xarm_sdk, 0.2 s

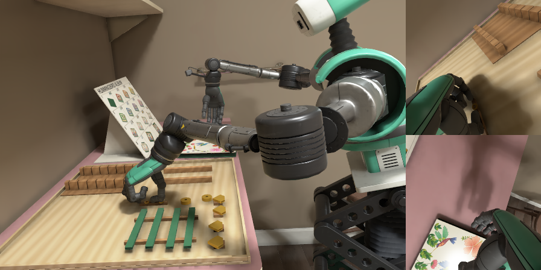R 584 -294 88, 5 64 -77, 0 -77 -64, 70, tips 15 4 124, 21 89 125, 4 89 125, -13 90 122, -27 90 109. L 570 295 10, 0 -1 -100, -96 -26 0, 11, tips 17 -28 107, 18 -65 108, 6 -44 74, -10 -40 66, -22 -39 60. Base. Camera 181 981 385, 31 -92 -26, -95 -30 -7
right.set_servo_cartesian([583.7, -294.0, 88.1, -140.4, -2.0, -1.7])
right.set_gripper_position(621)
right.move_thumb(15.1, 4.1, 124.3)
right.move_index(21.4, 89.2, 125.3)
right.move_middle(4.4, 89.4, 124.9)
right.move_ring(-12.7, 89.8, 121.8)
right.move_little(-27.5, 90.5, 108.8)
left.set_servo_cartesian([570.2, 294.5, 9.8, -180.0, -0.3, -74.7])
left.set_gripper_position(97)
left.move_thumb(17.3, -28.3, 106.5)
left.move_index(17.7, -65.0, 107.6)
left.move_middle(6.2, -43.6, 74.2)
left.move_ring(-9.8, -40.3, 65.9)
left.move_little(-21.5, -39.4, 59.8)
base.move(0.0, 0.0, 0.0)

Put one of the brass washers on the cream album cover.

right.set_servo_cartesian([583.6, -294.1, 88.2, -140.4, -2.0, -1.7])
right.set_gripper_position(616)
right.move_thumb(15.2, 4.2, 124.3)
right.move_index(21.4, 89.3, 125.2)
right.move_middle(4.4, 89.2, 124.9)
right.move_ring(-12.6, 89.5, 121.6)
right.move_little(-27.7, 91.8, 108.7)
left.set_servo_cartesian([570.5, 294.5, 8.2, -180.0, -0.3, -74.7])
left.set_gripper_position(108)
left.move_thumb(17.4, -28.0, 106.6)
left.move_index(16.5, -66.9, 108.4)
left.move_middle(6.2, -43.6, 74.3)
left.move_ring(-10.0, -39.9, 65.5)
left.move_little(-21.3, -39.4, 59.8)
base.move(0.1, 0.2, 0.0)
